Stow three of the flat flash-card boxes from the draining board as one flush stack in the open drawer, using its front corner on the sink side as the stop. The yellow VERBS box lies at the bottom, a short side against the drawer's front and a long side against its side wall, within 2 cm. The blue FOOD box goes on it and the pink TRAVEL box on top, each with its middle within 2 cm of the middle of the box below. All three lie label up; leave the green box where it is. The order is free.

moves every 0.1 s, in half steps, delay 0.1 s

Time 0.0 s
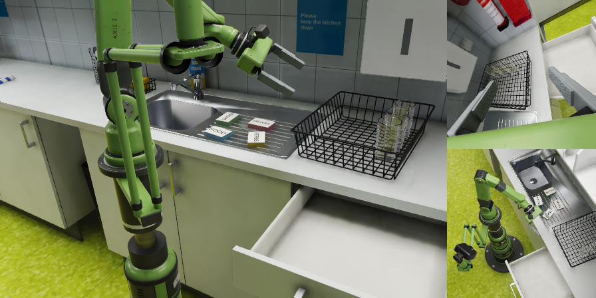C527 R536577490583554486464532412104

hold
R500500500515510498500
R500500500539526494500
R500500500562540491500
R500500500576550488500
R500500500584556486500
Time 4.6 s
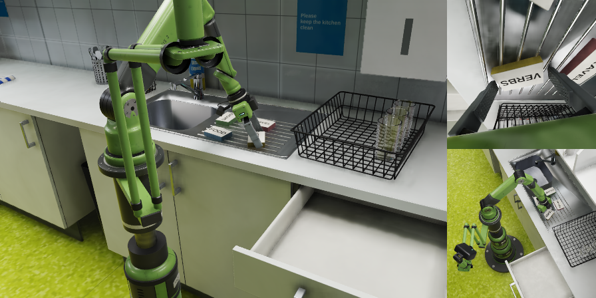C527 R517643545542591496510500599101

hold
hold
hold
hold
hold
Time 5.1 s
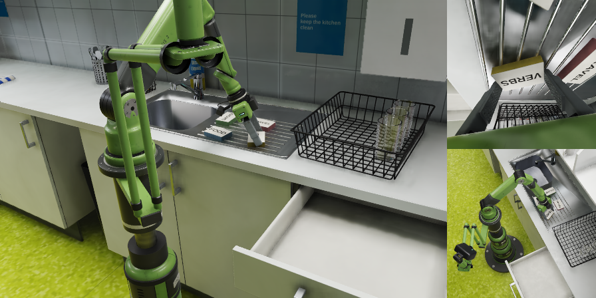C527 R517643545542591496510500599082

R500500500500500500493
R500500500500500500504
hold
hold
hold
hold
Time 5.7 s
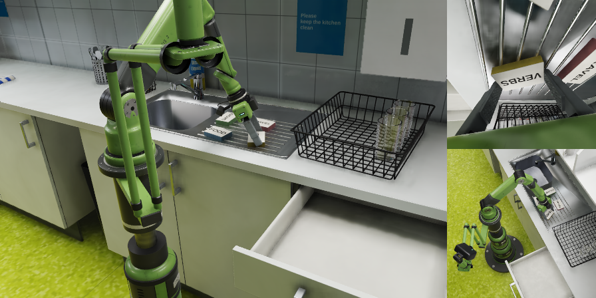C527 R517643545542591496510500599082

hold
R499476497502500501500
R499452490504498500500
R500440469511496505500
R501448444515496509500
R505468416518500513500
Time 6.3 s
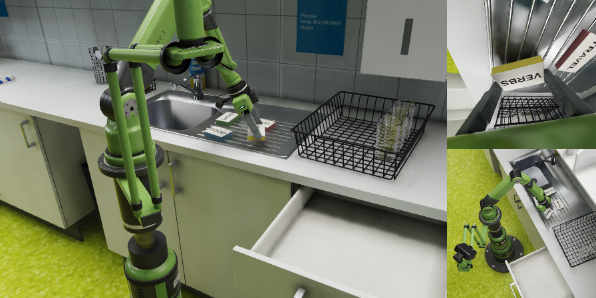C527 R517634541540592501509495600082

R505490397518502513500
R504506387516506512500
R504514387513510510500
R504516394510514506500
R503514401508514502500
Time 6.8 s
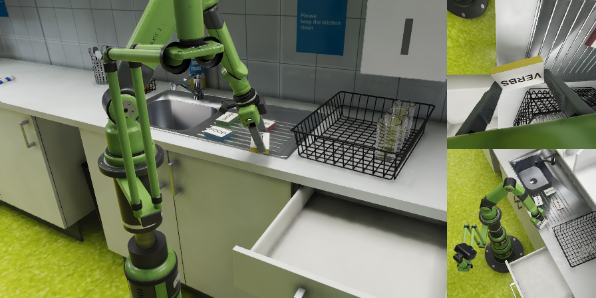C527 R518634512531594513515481597082

R504512399506516499500
R504514390503518495500
R506516384500520493500
R507516382495522492500
R506514384493522493500
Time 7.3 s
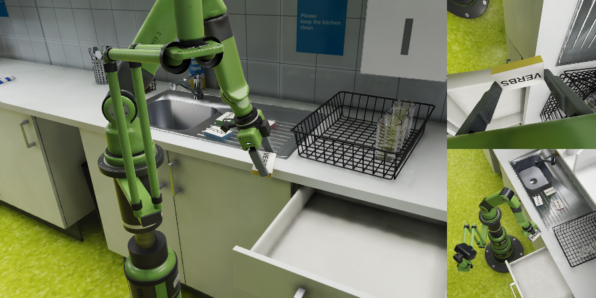C527 R518637488535593512528477593082

R504514383490522494500
R505516381487522494500
R505516381484522495500
R505518381482520498500
R506520384481518500500
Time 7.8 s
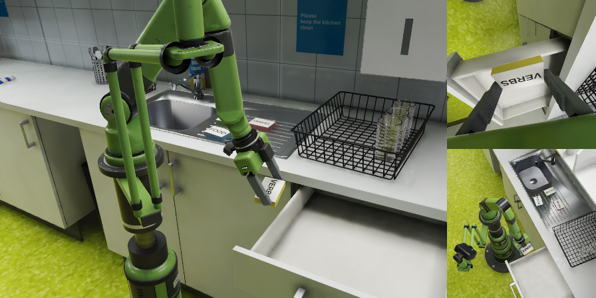C527 R519641459541591496544484588082

R506528391483516501500
R505536404483514504500
R503540427485510505500
R504544455489504507500
R504536479494500506500
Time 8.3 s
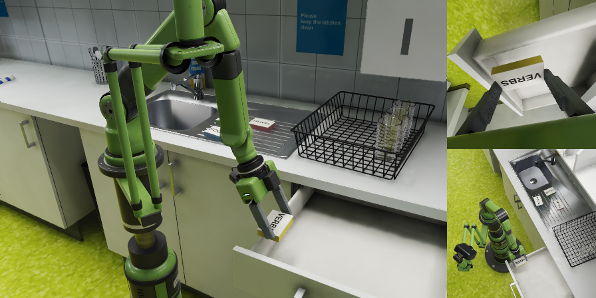C527 R519649435537591479554497584082

R503520495498498503500
R500506500
hold
hold
R501524503
R500548504
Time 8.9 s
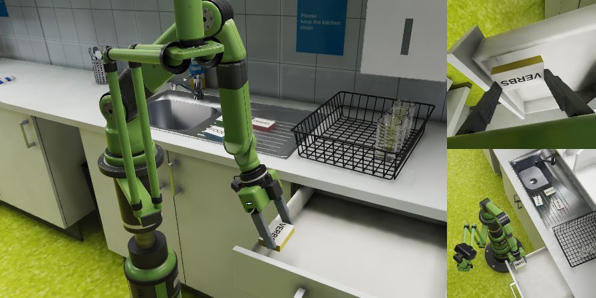C527 R520653434535591478553500585082

R500572504
R498578503498498499500
R498574503
R499558502
R499536502
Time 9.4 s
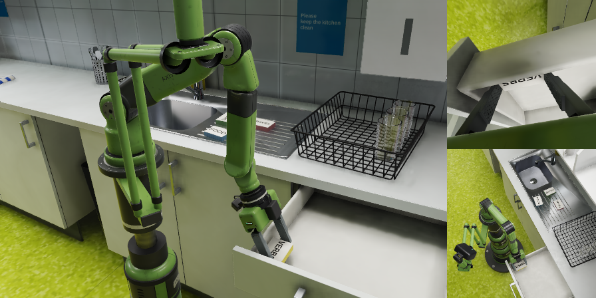C527 R519669435535591478553500585082

R500516500500500500510
R500506500500500500508
hold
hold
hold
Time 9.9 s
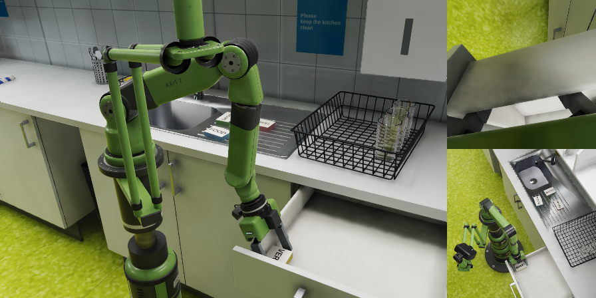C527 R519675435536591478553500585090

hold
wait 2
R500474500
R500448500
R500418500
R501400503499500497500
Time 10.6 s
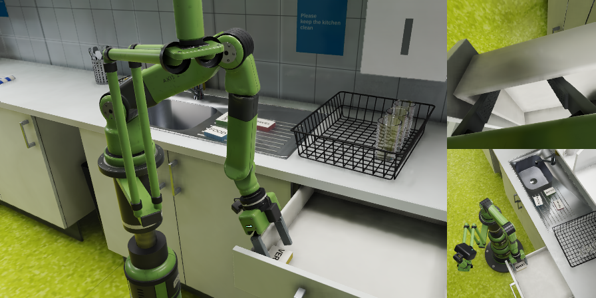C527 R519668435536591478553500585090

R497390520498496496500
R490396539496490495500
R483414562496482495500
R476434581498476499503
R477456599498470503503
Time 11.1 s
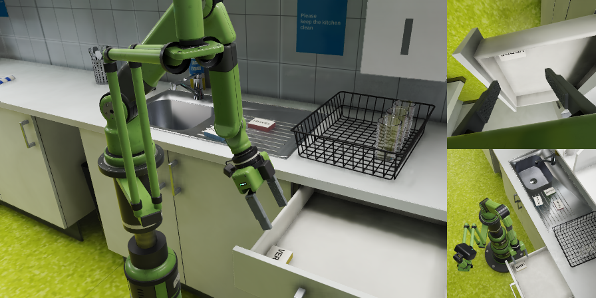C527 R517643444541589479545501589090

R480472608499466506500
R487484612500464504500
R493488613501462503500
R496490617499460502500
R495490619499458502503
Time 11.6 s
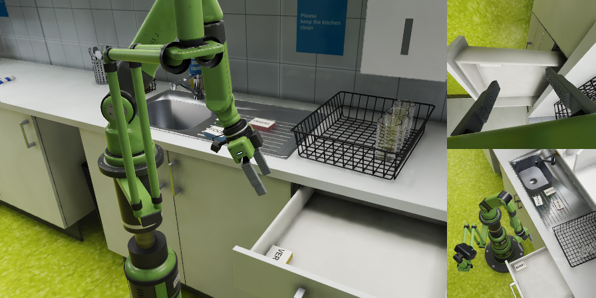C527 R514637470542590490517503598093

R490490619500460500500
R484490617500460500504
R476490619500458500500
R470490618500458500500
R461490617502458501500
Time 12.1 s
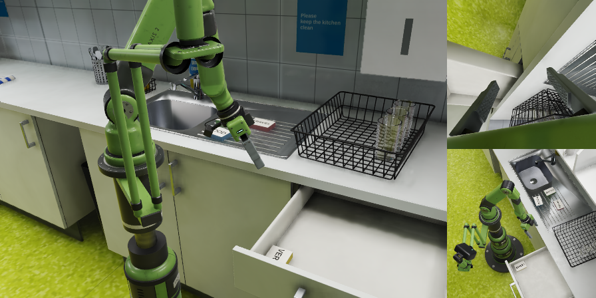C527 R509634502543590505479505598097

R453490614502458501503
R445488612502460501500
R438488608502460501500
R434488603503462502500
R435490598503464502500
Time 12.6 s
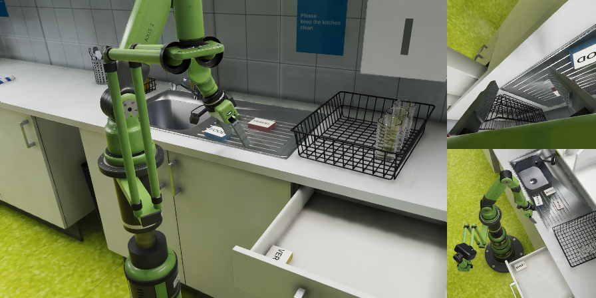C527 R497632526539590518450504587100

R438492596503466502500
R442494594503468502500
R452498593505472503500
R464504588504478505500
R478516571502486504500
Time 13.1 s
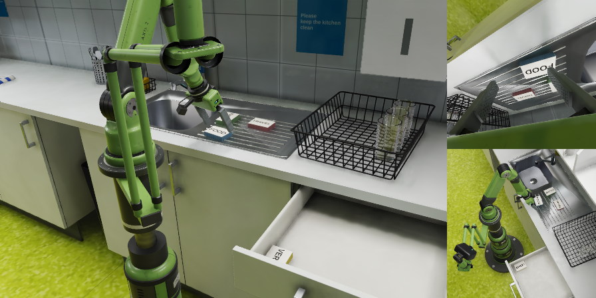C527 R483631549531590530429501571100

R486522550500492504500
R493518526498496503500
R499508513
R501504503
hold
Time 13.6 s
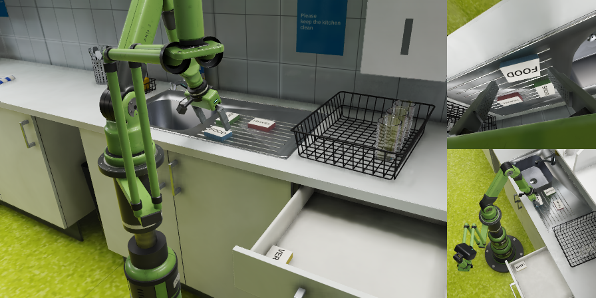C527 R481634558527591530425500567100

R500500500
hold
hold
R506520506
R510540514
R512546515
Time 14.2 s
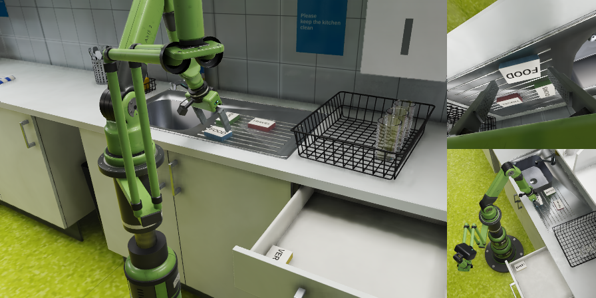C527 R481637559527591531425500567100

R510538511499500502500
R507522507
hold
hold
R500498500500500500476
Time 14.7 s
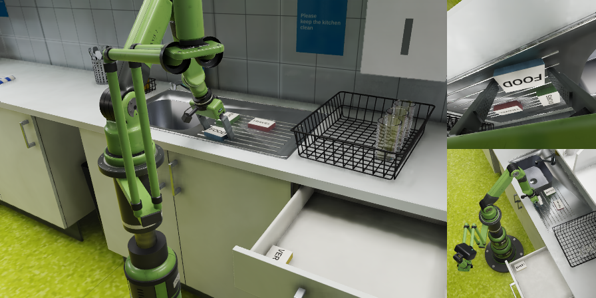C527 R483643561526592530425500567100

hold
hold
hold
hold
hold
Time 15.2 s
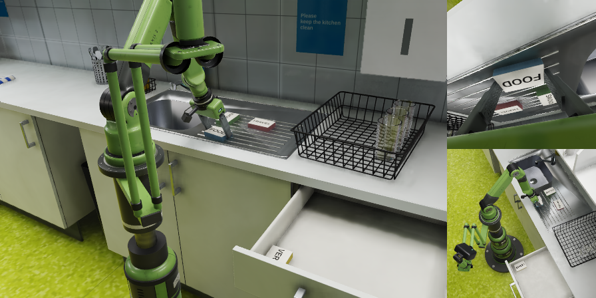C527 R483643561526592530425500567082

R500500500500500500493
hold
hold
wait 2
R499476497501500498500
R501454491502502497500
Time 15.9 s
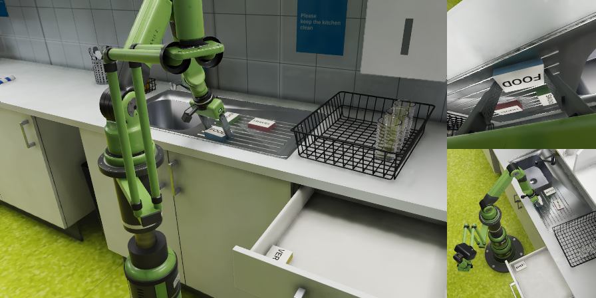C527 R483643561526592530425500567082

R509440470505506496500
R517446445505510496500
R527466418500516496500
R533488401497522498500
R541506396494526499500
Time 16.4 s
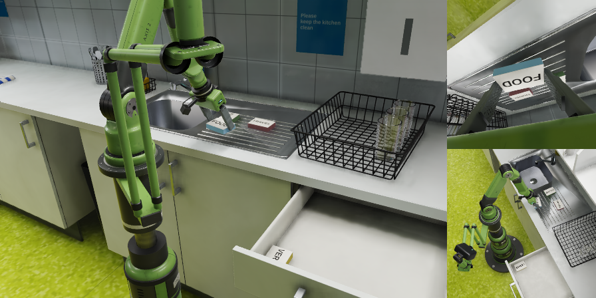C527 R487631549532590530431501572082

R546512399493530500500
R552516400494532501500
R556516401496534500500
R557516396496536500500
R556516391497538501500
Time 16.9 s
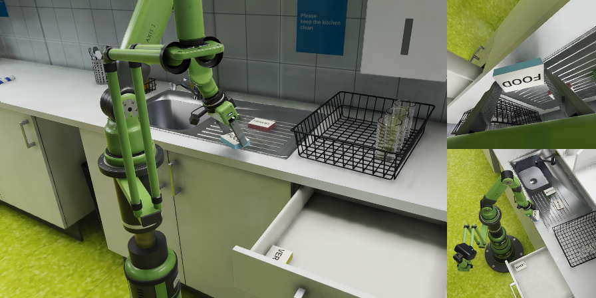C527 R499634524537591517452503588082

R552516386498540499500
R545516385498542499500
R538514385497542501500
R529514384499542502500
R521514382499542502500
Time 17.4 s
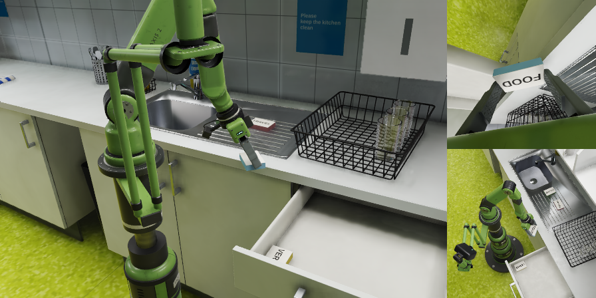C527 R510638496540592503484504599082

R516514383499540502500
R511514382500540500500
R508516385500542500500
R509516386500542500500
R513516388501540498500
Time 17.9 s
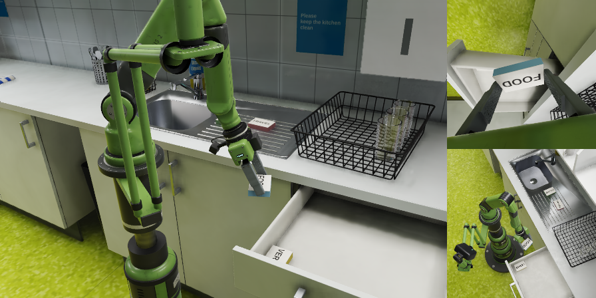C527 R512641468538592490519503598082

R518518387502538497500
R526522389500536496500
R528530397500532496500
R526538413499526497500
R518542441502518501500
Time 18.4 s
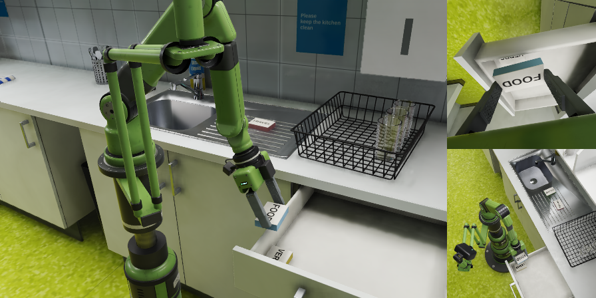C527 R517647441536591480547500588082

R511542467503512502500
R504530486
R501516494
R500504500499500502500
hold
